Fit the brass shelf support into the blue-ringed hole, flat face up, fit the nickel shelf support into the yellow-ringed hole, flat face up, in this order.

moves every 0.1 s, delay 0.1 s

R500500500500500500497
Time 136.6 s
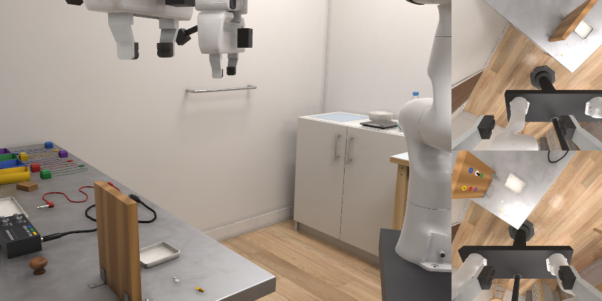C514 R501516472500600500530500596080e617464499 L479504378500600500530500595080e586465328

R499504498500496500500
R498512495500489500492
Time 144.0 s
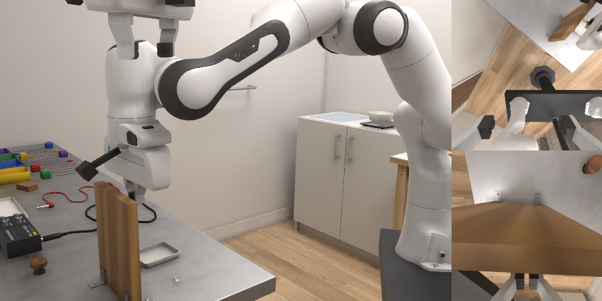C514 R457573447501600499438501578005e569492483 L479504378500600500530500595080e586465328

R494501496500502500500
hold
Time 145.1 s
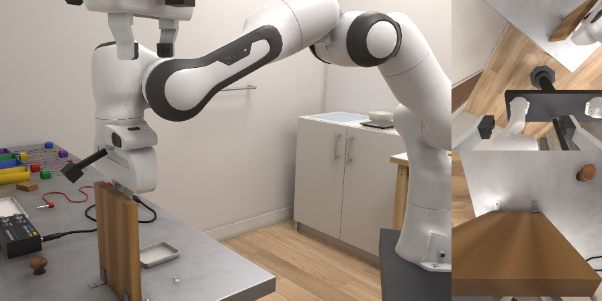C514 R453573444501600501440500580005e565498481 L479504378500600500530500595080e586465328

R498500498
R498501499
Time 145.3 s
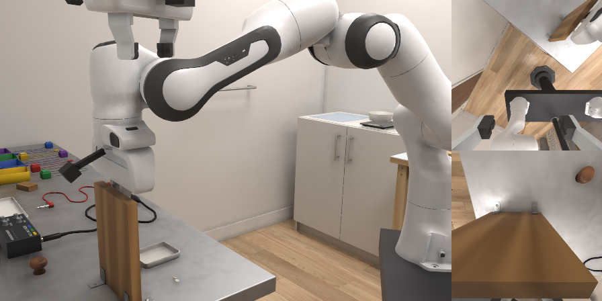C514 R452573444501600501440500580005e564498481 L479504378500600500530500595080e586465328

R498500498
R497500498498500503500
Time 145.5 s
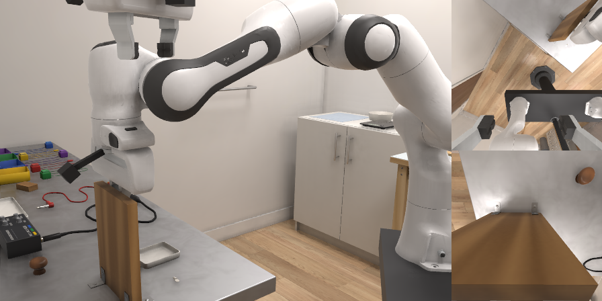C514 R452573443501600501440500580006e564499480 L479504378500600500530500595080e586465328

R496501497496500505500
R496500497497500504500
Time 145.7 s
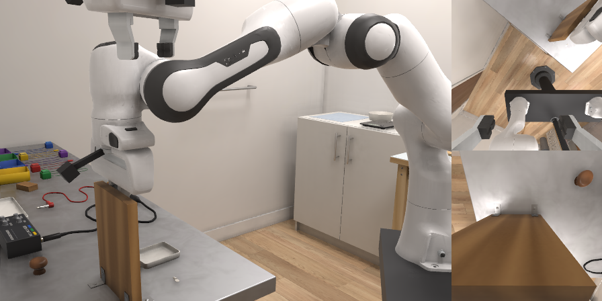C514 R452573443499600500440500580005e564499481 L479504378500600500530500595080e586465328

R496500497
hold
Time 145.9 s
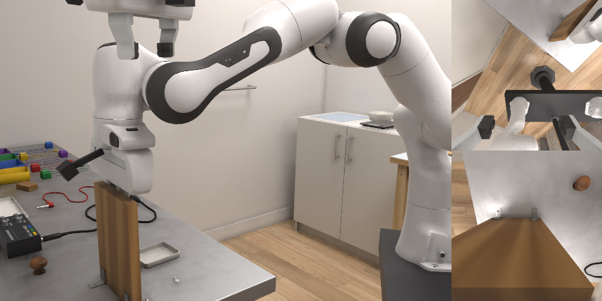C514 R451573442496600497440500580005e565498481 L479504378500600500530500595080e586465328

hold
hold
R500500500
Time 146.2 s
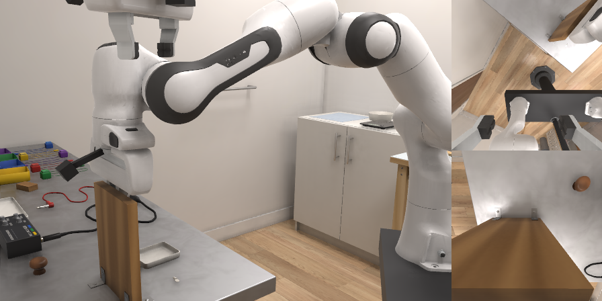C514 R451573442496600497440500580005e564498481 L479504378500600500530500595080e586465328

hold
hold
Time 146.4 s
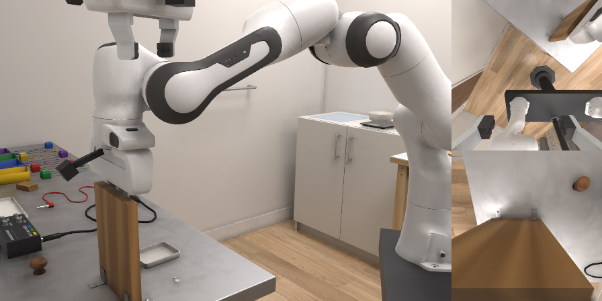C514 R451573442496600497440500580005e565498481 L479504378500600500530500595080e586465328

R500500500500500500490
R499500500500500500515
hold
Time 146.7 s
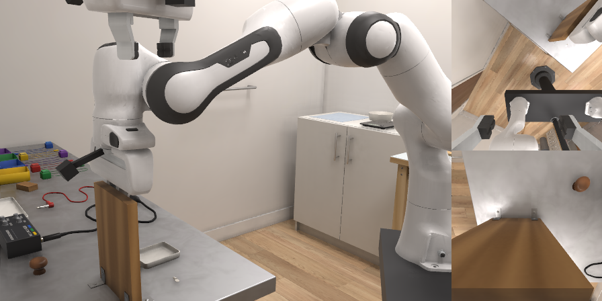C514 R451573442496600497440500580005e565498481 L479504378500600500530500595080e586465328

hold
hold
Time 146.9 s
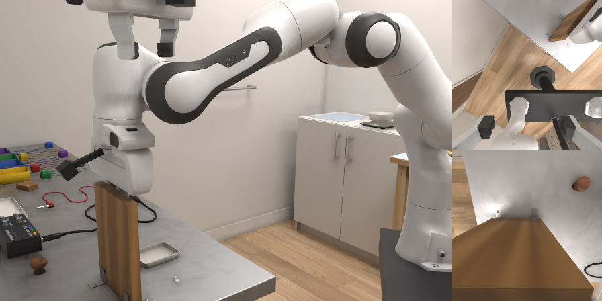C514 R451573442496600497440500580011e565498481 L479504378500600500530500595080e586465328

hold
R500500500
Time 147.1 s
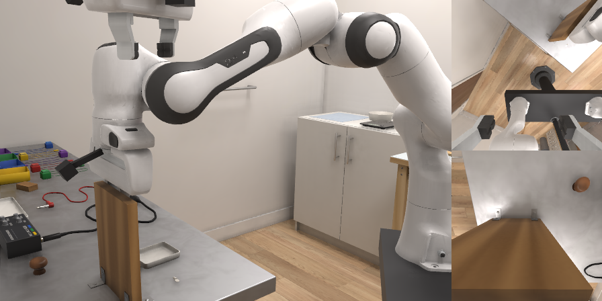C514 R450573442496600497440500580020e564498481 L479504378500600500530500595080e586465328

R501500501
R507500505501500499500
R515499511502500498500
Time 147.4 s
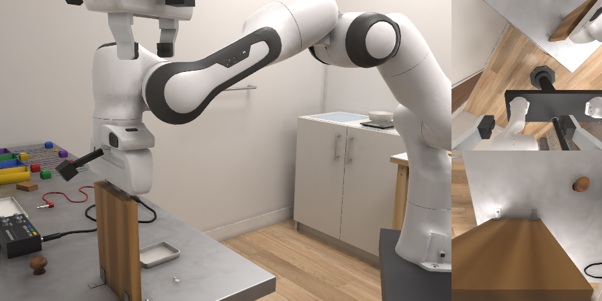C514 R451573442496600497440500580020e565498481 L479504378500600500530500595080e586465328

R523499516502500497500
R528502519502500496503
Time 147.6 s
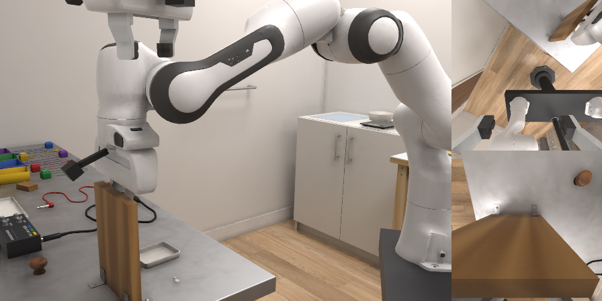C514 R454573444497600498440499580020e567495482 L479504378500600500530500595080e586465328

R528516511
R527531500501500499506
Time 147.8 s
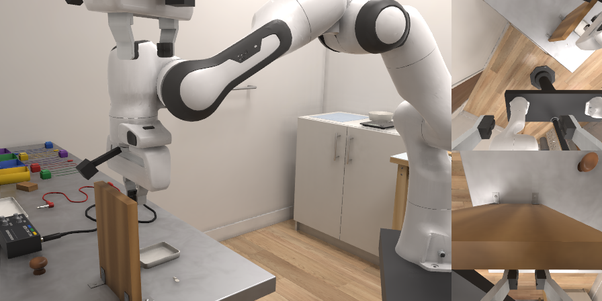C514 R458573448499600499440500580020e570490484 L479504378500600500530500595080e586465328

R525541491
R522541489500500500505 L500500500
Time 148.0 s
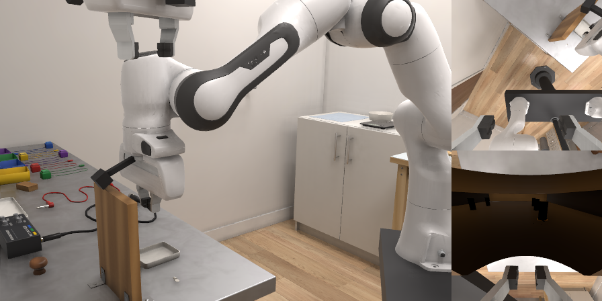C514 R464578449500600500440500580020e573488484 L479504378500600500530500595080e586465328

R520541489
R517539490499501500500
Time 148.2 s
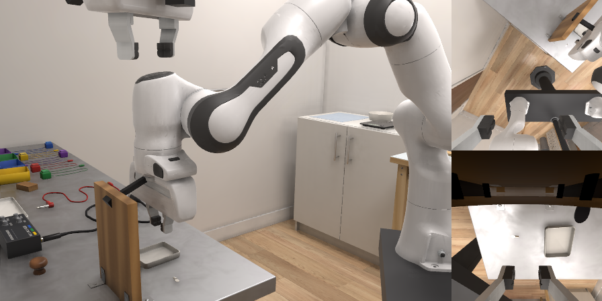C514 R471589447500600501440500580029e573488483 L479504378500600500530500595080e586465328

R512533493499502500500
R508527497500503500500
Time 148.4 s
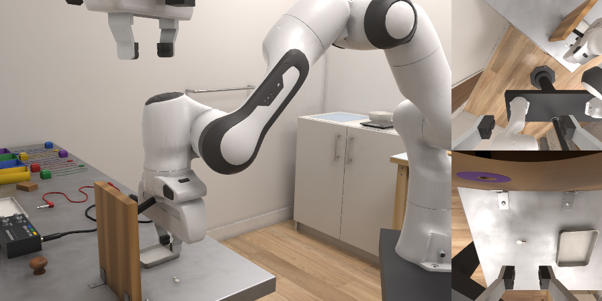C514 R475598444500600500440500580029e572490481 L479504378500600500530500595080e586465328

R504519498500504501500
R501513499500504500500
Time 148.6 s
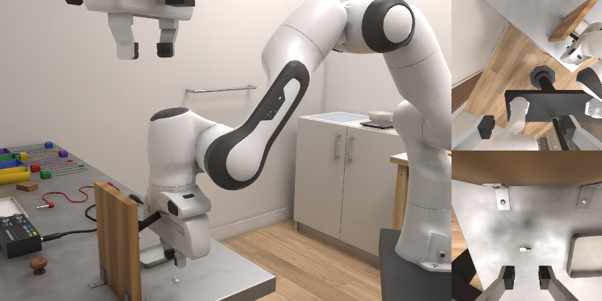C514 R476603444500600500441500581029e570491480 L479504378500600500530500595080e586465328

R499506500
R500502500
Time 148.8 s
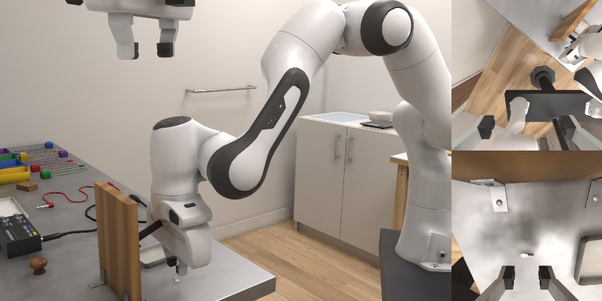C514 R477608443500600500445500583029e569493479 L479504378500600500530500595080e586465328

Re502499497
hold
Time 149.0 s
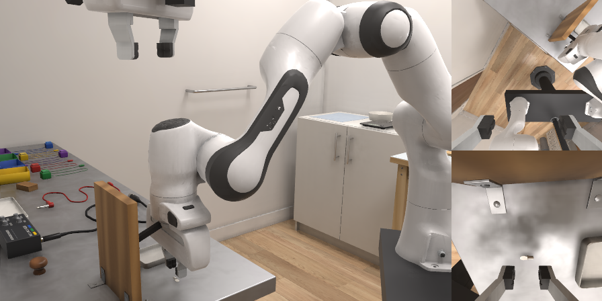C514 R477608443500600500445500584029e569493479 L479504378500600500530500595080e586465328

hold
R499504500
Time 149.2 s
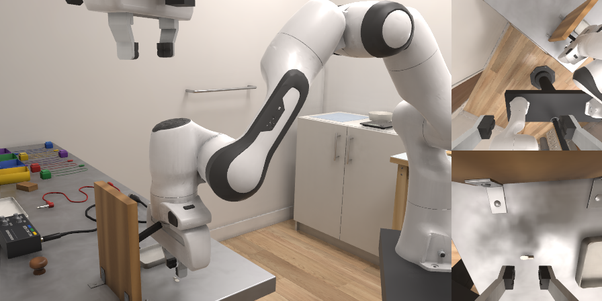C514 R477608443500600500445500583029e570493479 L479504378500600500530500595080e586465328

R499508500
R500511500
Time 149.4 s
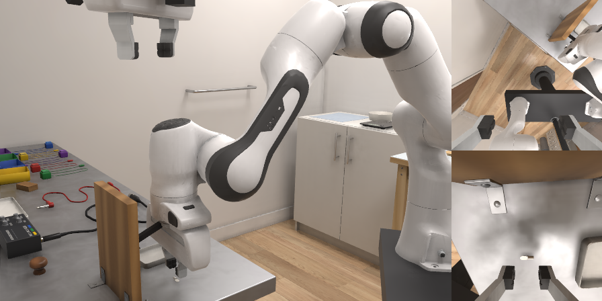C514 R477609443500600500445500584029e569493478 L479504378500600500530500595080e586465328

R499509500500500501500
R499508500
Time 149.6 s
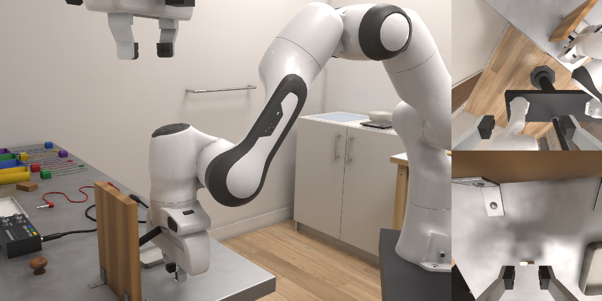C514 R477611443500600500445500584029e568495478 L479504378500600500530500595080e586465328

R500505500
R500502500
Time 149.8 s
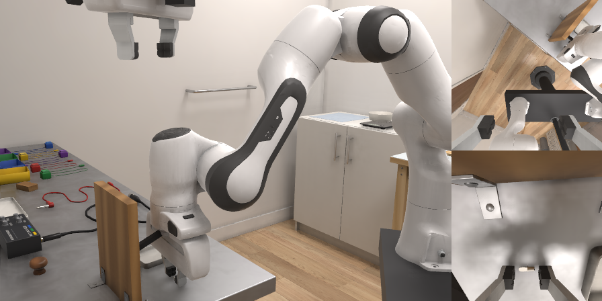C514 R476613443500600500445500583029e568495478 L479504378500600500530500595080e586465328

hold
R500500500500500500488
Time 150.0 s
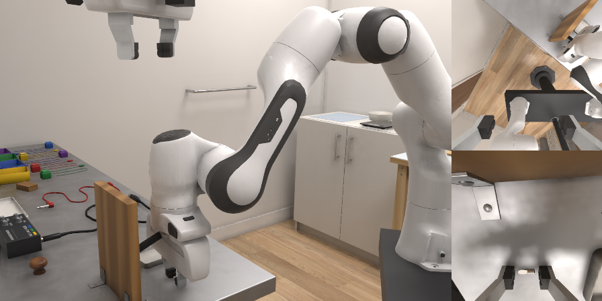C514 R476613443500600500445500583029e567496478 L479504378500600500530500595080e586465328

hold
hold
hold
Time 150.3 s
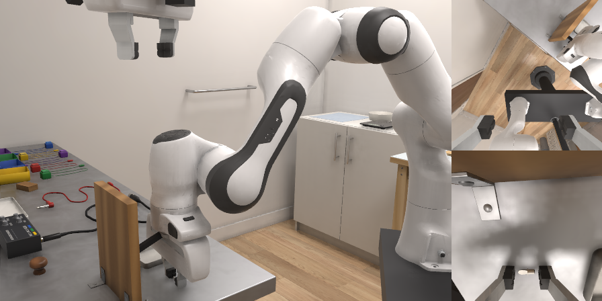C514 R476613443500600500445500584028e567496478 L479504378500600500530500595080e586465328

R500500500500500500495
hold
R500500500500500500495
hold
R500500500500500500504
R500499500
R501495500500498500500
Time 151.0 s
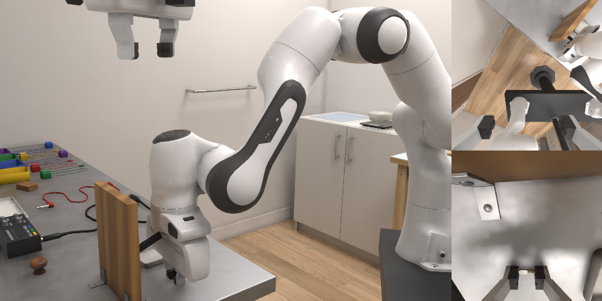C514 R476613443500600500445500584019e567496478 L479504378500600500530500595080e586465328

R502491501500495500500
R503492503500489500500
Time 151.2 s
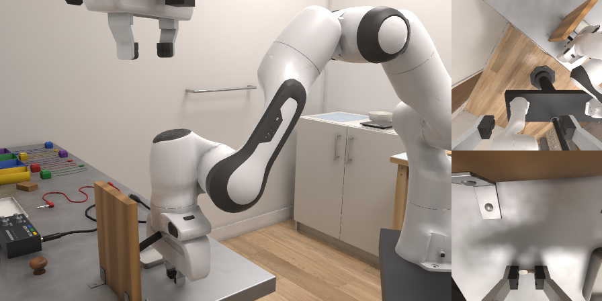C514 R476613443500600500445500583019e568495478 L479504378500600500530500595080e586465328

R505497505500484499500
R506499506500479499500
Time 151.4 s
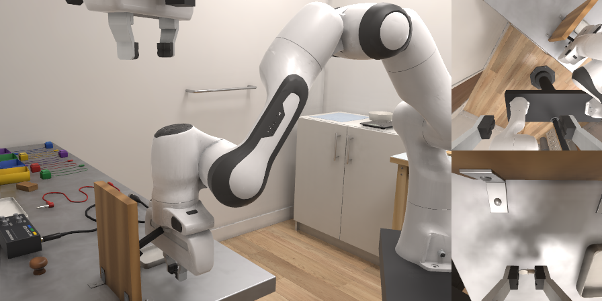C514 R477610444499600500437499578019e569494479 L479504378500600500530500595080e586465328

R507499506499475500500
R508500506499475500500
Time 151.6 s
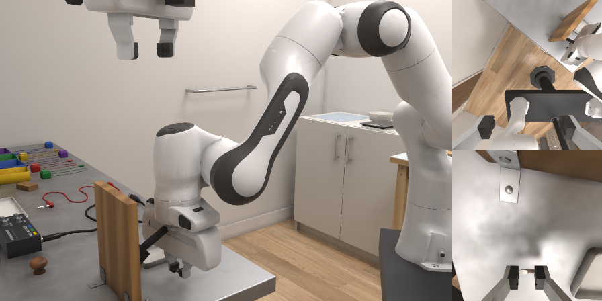C514 R479610445500600500425500567019e569493481 L479504378500600500530500595080e586465328

R507501507500476500500
R506500506500478500500
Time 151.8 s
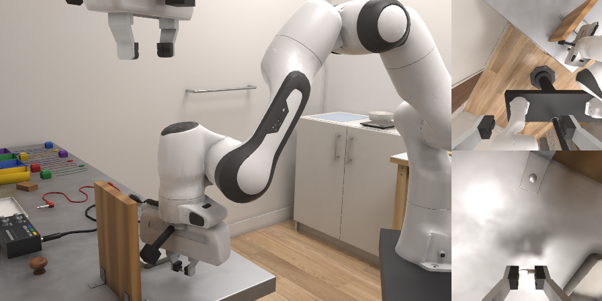C514 R480610447500600500413500550019e569491483 L479504378500600500530500595080e586465328

R505502505500482499500
R503505503500488499500
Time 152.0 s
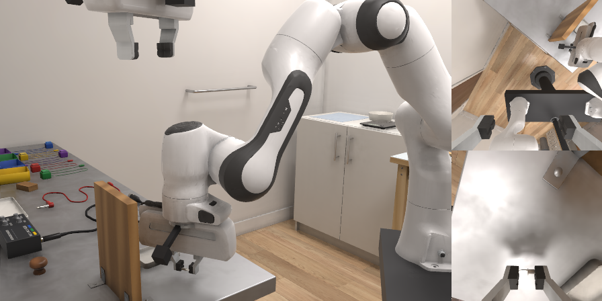C514 R481610448500600500407500537019e570490485 L479504378500600500530500595080e586465328

R503508502500493500500
R502507501500497500500
